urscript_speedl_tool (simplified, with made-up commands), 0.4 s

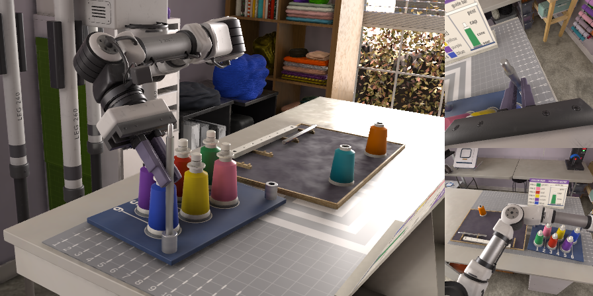R -70 297 733, 54 70 -47, -65 -1 -76, 11. Base. Camera 436, 1 32 95, 100 -4 0

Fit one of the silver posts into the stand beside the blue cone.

speedl(in_tool([-0.019, -0.002, 0.020, 0.00, 0.00, 0.00]), a=5)
rq_move(255)
set_base([0.000, 0.000, 0.000])
